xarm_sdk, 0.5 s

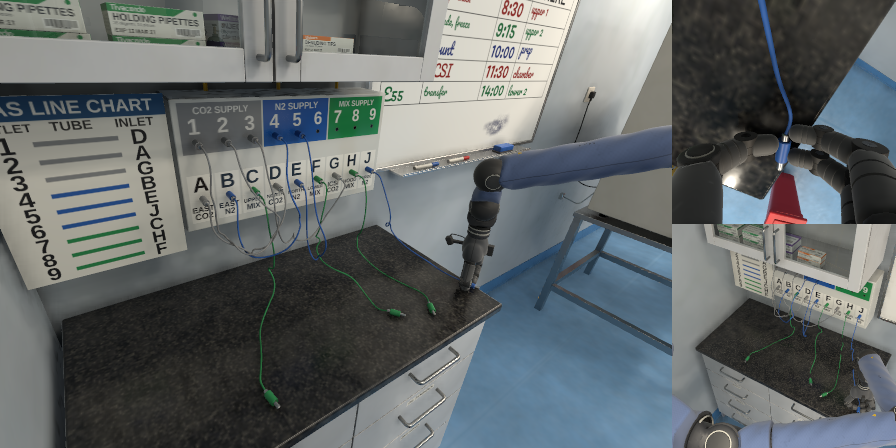R 656 -597 3, -6 -2 -100, 27 -96 0, 10, tips 0 -18 159, 15 15 160, -15 15 161. Base. Camera 367 320 644, 60 -64 -47, -70 -71 7
arm.set_servo_cartesian([655.5, -597.2, 3.0, 179.9, 3.7, 15.9])
arm.set_gripper_position(57)
arm.move_thumb(0.0, -17.6, 159.2)
arm.move_index(15.2, 14.8, 159.8)
arm.move_middle(-15.2, 15.1, 160.5)
base.move(0.0, 0.0, 0.0)

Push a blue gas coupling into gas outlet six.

arm.set_servo_cartesian([655.2, -597.0, 2.0, 180.0, 3.8, 15.9])
arm.set_gripper_position(0)
arm.move_thumb(0.0, -10.2, 154.1)
arm.move_index(15.2, 6.7, 157.1)
arm.move_middle(-15.2, 9.1, 156.7)
